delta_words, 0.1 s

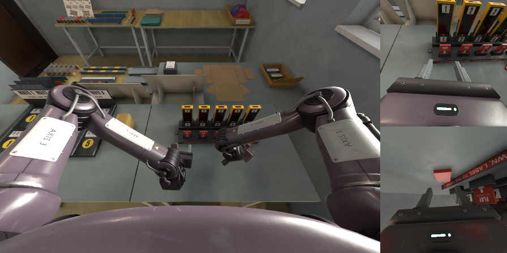R 300 649 328, 60 67 44, -59 0 80, 58. L -35 581 301, 12 51 85, 99 0 -14, 55. Base. Head 0 54. Camera 1551, 0 81 58, 100 0 0

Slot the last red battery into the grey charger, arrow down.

R down 5 L tipaway 0 B500500500
